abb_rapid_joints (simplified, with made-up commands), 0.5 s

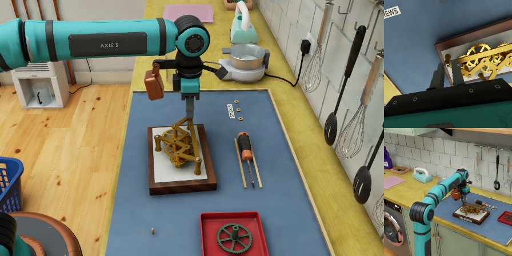R joints -12 4 90 0 86 -168, 682 134 106, 0 0 -100, 0 -100 0, 17. Camera 654 -714 694, 3 79 -61, 100 -4 1
MoveAbsJ [-12.1,3.6,89.9,0.2,86.4,-168.0], v10, fine, tool0;
g_MoveTo 17.4;

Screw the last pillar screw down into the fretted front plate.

MoveAbsJ [-12.2,3.6,89.9,0.2,86.5,-167.4], v10, fine, tool0;
g_MoveTo 8.4;
